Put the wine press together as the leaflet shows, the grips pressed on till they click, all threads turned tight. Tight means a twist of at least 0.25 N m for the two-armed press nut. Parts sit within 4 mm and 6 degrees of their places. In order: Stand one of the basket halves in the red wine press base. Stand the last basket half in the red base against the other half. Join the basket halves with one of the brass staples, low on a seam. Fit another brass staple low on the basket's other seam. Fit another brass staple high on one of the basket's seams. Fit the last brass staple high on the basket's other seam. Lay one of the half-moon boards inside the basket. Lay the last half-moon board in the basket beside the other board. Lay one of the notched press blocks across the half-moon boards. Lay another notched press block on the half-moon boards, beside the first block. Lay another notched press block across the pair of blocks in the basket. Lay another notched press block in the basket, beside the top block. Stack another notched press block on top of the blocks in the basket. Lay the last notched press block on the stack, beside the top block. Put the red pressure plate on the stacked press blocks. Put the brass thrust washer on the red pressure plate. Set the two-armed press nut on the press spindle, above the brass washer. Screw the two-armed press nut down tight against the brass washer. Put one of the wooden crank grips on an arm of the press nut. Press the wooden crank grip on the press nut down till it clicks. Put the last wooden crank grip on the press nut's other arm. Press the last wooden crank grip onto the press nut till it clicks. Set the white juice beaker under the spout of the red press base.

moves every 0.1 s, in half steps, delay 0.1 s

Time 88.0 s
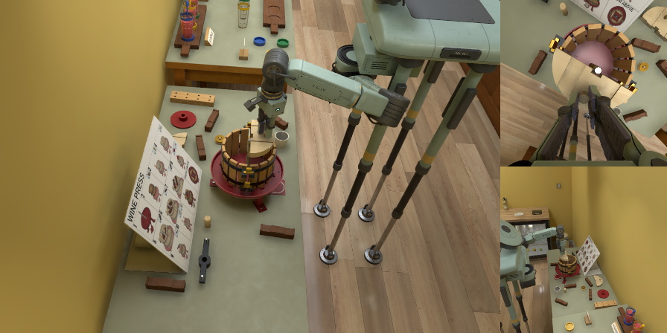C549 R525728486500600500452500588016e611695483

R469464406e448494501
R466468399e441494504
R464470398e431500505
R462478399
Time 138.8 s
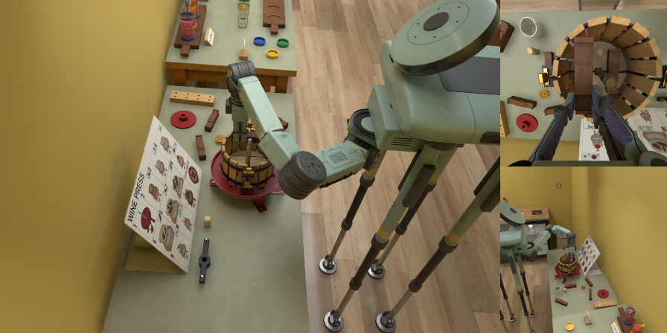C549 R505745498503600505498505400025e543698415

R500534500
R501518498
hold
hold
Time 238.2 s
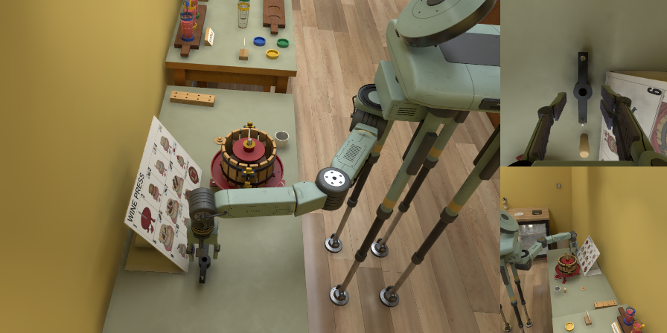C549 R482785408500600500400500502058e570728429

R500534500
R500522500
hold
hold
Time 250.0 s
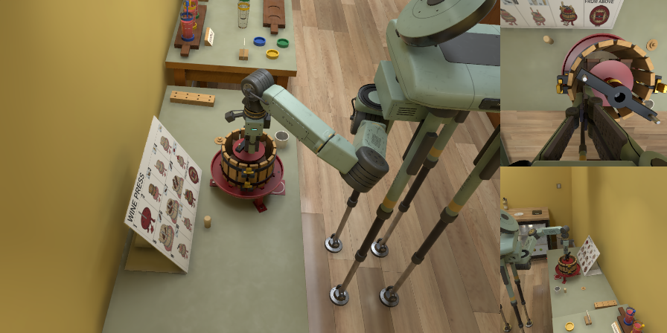C549 R512736475500600501502499600000e584702428

R442502575
R477500590
R511500592
R545500580
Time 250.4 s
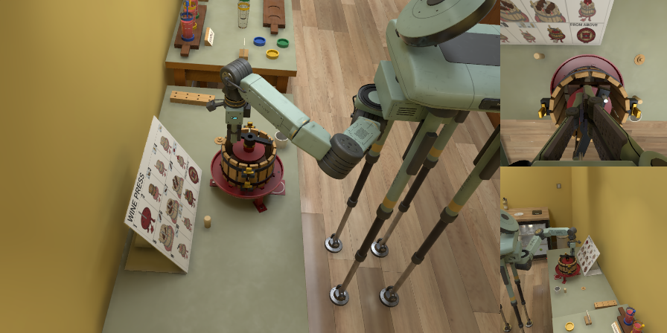C549 R500737489501600500502500600000e569699436

R572500559
R588500521
R590500488
R579500452e572524455
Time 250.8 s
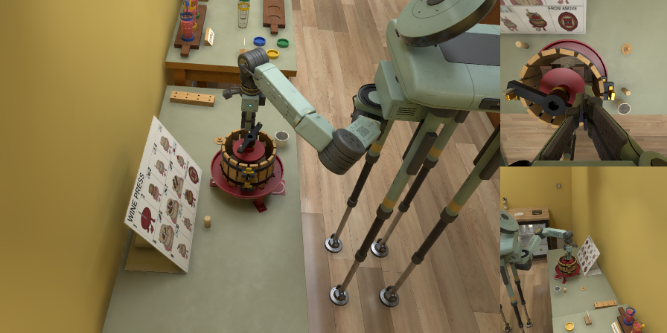C549 R514737501499600499502501600000e572696436

R557500427e574532456
R521502412e566526466
R490502407e558500482
R455502420e524486499
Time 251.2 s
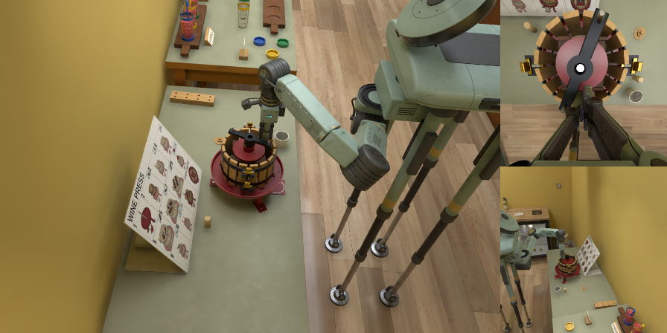C549 R526737488499600500502500600000e588701427

R430502442
R411502476
R409502510
R420500545
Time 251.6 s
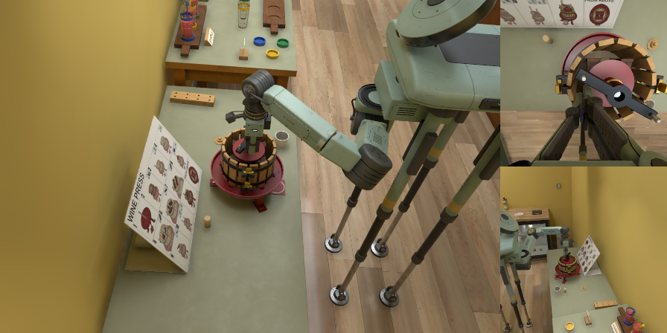C549 R512737475501600500502499600000e586700428

R440500571
R473500589
R506502593
R542502580
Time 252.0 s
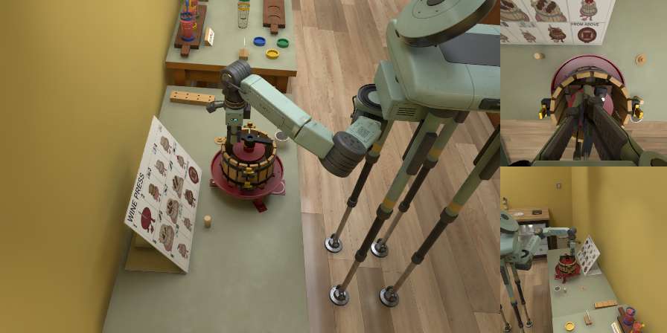C549 R500738488501600500502500600000e571697436

R569500559
R587500526
R591500493
R580500458
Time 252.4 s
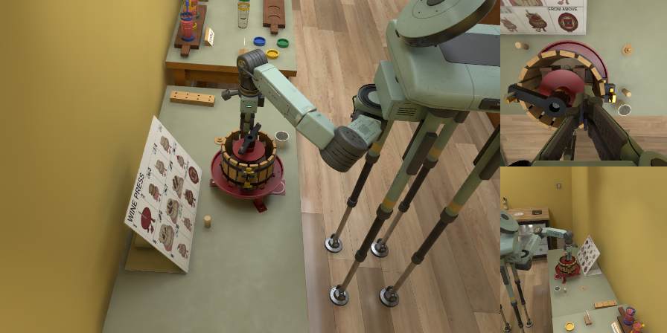C549 R513738501499600499502501600000e573694436

R562500430
R529502412
R495502405e543536472
R459502418
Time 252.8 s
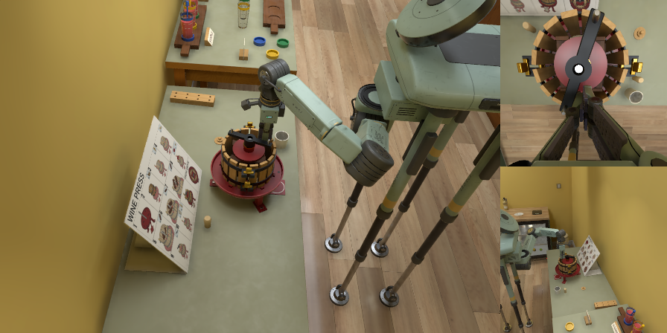C549 R526738488499600500502500600000e590698427

R432502439
R414502472
R410502505
R418500541
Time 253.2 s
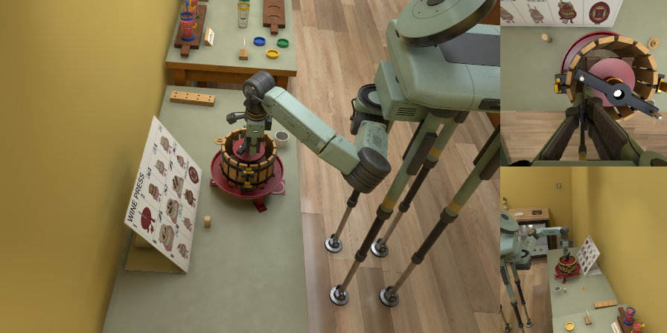C549 R513738475500600501502499600000e586702427

R436500566
R464500574
R488500568
R504500554
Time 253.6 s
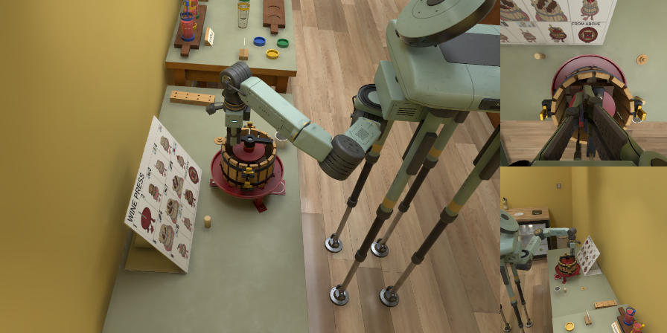C549 R500739486501600500502500600000e571700435

R510502537
R507500519
R503500507
hold
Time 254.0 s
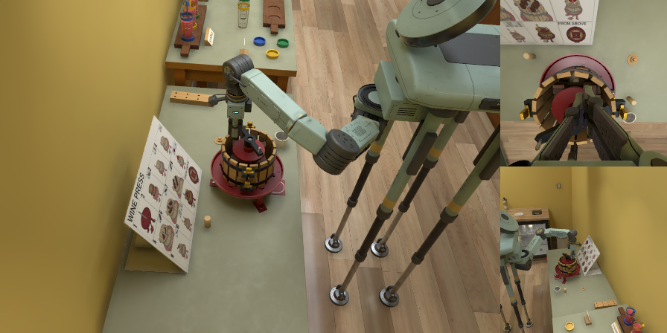C549 R501739495500600499502501600000e568698438

hold
R502500504
R503500507
R506500509
R506500509
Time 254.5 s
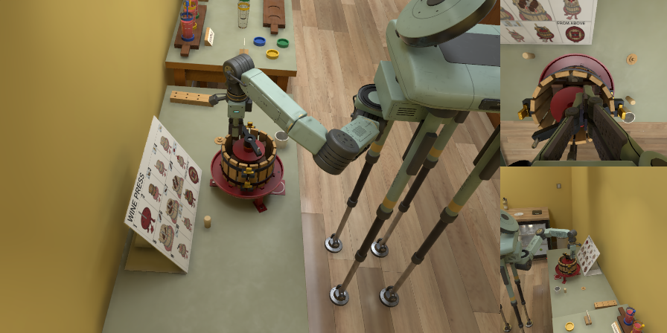C549 R501739496500600500502500600000e568698438

R508500510
R508500510
R510500511
R510500511
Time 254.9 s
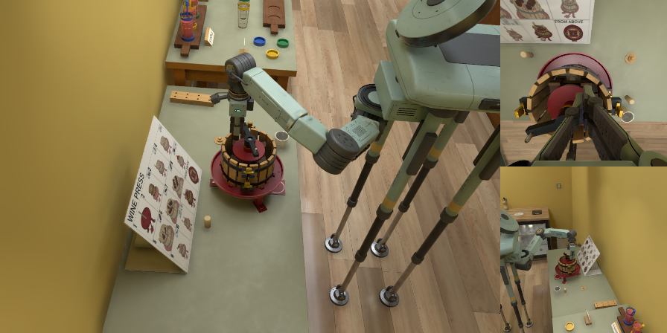C549 R502739497500600500502500600000e568698438

R513500510
R513498510
R514498511
R515498514
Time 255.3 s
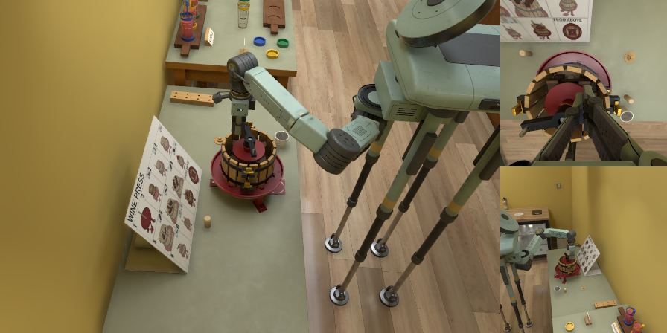C549 R504739498499600499502501600000e568697438

R518500513
R519500514
R518500513
hold
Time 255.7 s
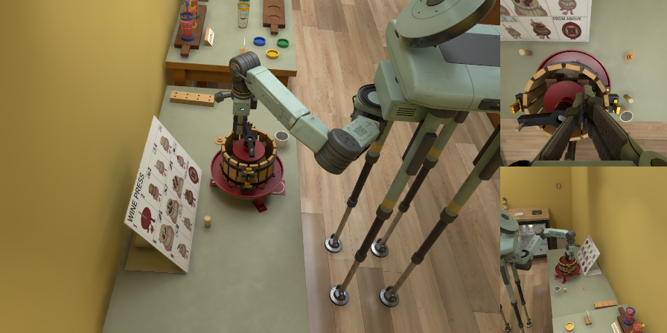C549 R505739499498600499501501600000e569697437

hold
hold
R507500507
R499496502
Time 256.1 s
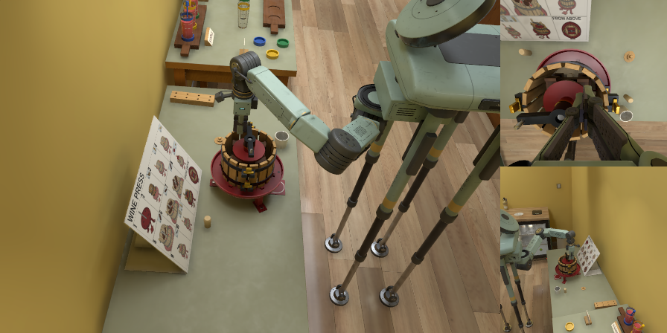C549 R505739499498600499501501600000e569697437

R493478496
R487458490501500498540
R475454475501500498540
R464460459500500500540
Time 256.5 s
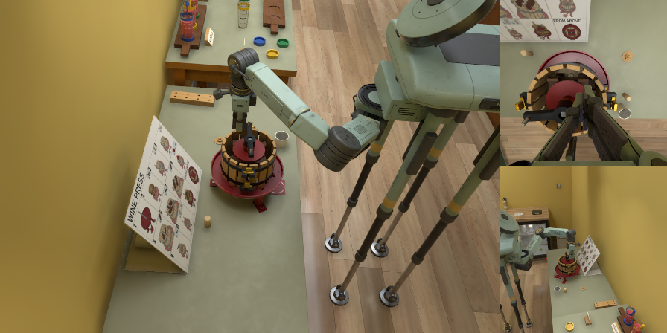C549 R504734498500600500502500600000e568695439

R448478440500500500540
R436494425500500500534
R432508416
R440516418
